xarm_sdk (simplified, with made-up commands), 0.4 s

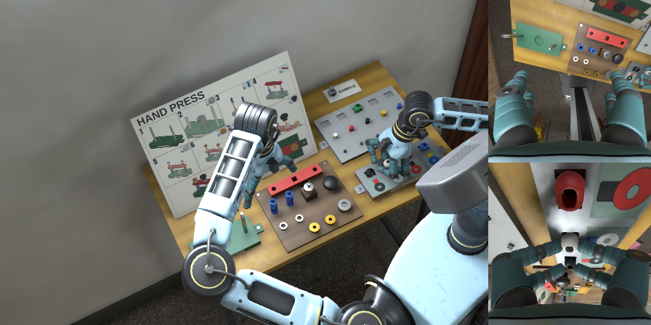R 405 -198 10, 12 36 -93, -97 25 -3, 15, tips 19 -16 109, 19 16 109, -19 13 108, -19 -14 108. L 466 120 244, 0 0 -100, 0 -100 0, 112, tips 19 66 131, 19 -66 131, -19 -66 131, -19 66 131. Base. Camera -139 514 1458, 47 -27 -84, -64 -77 -11
right.set_servo_cartesian([405.5, -197.7, 10.1, -177.9, 22.0, -103.5])
right.set_gripper_position(118)
right.move_thumb(18.6, -15.5, 108.9)
right.move_index(18.6, 16.1, 108.7)
right.move_middle(-18.6, 13.4, 107.7)
right.move_ring(-18.6, -13.6, 107.8)
left.set_servo_cartesian([465.6, 120.2, 243.8, -180.0, 0.1, 0.1])
left.set_gripper_position(850)
left.move_thumb(18.6, 66.1, 131.0)
left.move_index(18.6, -66.1, 131.0)
left.move_middle(-18.6, -66.1, 131.0)
left.move_ring(-18.6, 66.1, 131.0)
base.move(0.0, 0.0, 0.0)

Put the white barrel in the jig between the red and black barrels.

right.set_servo_cartesian([407.4, -197.0, 20.9, -177.9, 22.0, -103.4])
right.set_gripper_position(212)
right.move_thumb(18.6, -21.9, 109.2)
right.move_index(18.6, 23.1, 108.8)
right.move_middle(-18.6, 21.2, 108.8)
right.move_ring(-18.6, -20.4, 108.8)
left.set_servo_cartesian([465.7, 120.2, 243.7, -180.0, 0.0, 0.1])
base.move(-0.1, 0.0, 0.0)
